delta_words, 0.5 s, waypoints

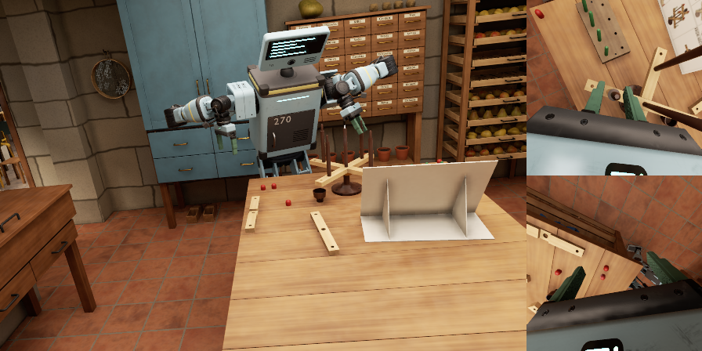R -222 541 1758, 0 100 0, -60 0 80, 110. L 393 520 1768, 40 86 -31, -62 1 -79, 34. Base. Camera 1567, -4 36 93, 99 11 0

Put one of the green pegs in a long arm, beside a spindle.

R right 0 L right 12 up 64 near 3 tipnear 1 cw 3 tipleft 1 open 4 B500500500
